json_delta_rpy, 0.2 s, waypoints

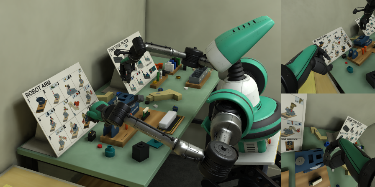R 635 -87 192, -1 3 -100, 77 -64 -3, 26, tips 14 24 125, 23 64 125, 6 66 126, -10 43 56, -22 42 51. L 491 409 235, 26 -46 -85, -86 30 -42, 9, tips 15 -30 124, 15 -64 125, 6 -43 74, -9 -40 66, -21 -39 60. Base. Camera -121 1502 910, 36 -84 -41, -92 -40 2

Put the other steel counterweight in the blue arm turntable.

{"right": {"position": {"x": 10.6, "y": 79.8, "z": -30.2}, "rotation": {"roll": -1.5, "pitch": -0.6, "yaw": 0.7}, "grip": 0.12, "thumb": {"thumb_x": -0.7, "thumb_y": 12.3, "thumb_z": -2.5}, "index": {"index_x": -0.6, "index_y": -3.3, "index_z": -1.0}, "middle": {"middle_x": -0.1, "middle_y": -7.9, "middle_z": -2.8}, "ring": {"ring_x": -0.1, "ring_y": 0.2, "ring_z": -0.3}, "little": {"little_x": 0.4, "little_y": 0.0, "little_z": 0.0}}, "left": {"position": {"x": 0.6, "y": 0.3, "z": 0.9}, "rotation": {"roll": 0.6, "pitch": 0.4, "yaw": 0.4}, "grip": 0.10, "thumb": {"thumb_x": 0.0, "thumb_y": 0.9, "thumb_z": 0.5}, "index": {"index_x": -0.2, "index_y": -0.1, "index_z": -0.1}, "middle": {"middle_x": -0.1, "middle_y": -0.1, "middle_z": 0.2}, "ring": {"ring_x": 0.0, "ring_y": -0.1, "ring_z": 0.1}, "little": {"little_x": 0.2, "little_y": 0.1, "little_z": 0.0}}, "base": {"forward": -0.1, "left": 0.4, "turn_left": 0.0}}
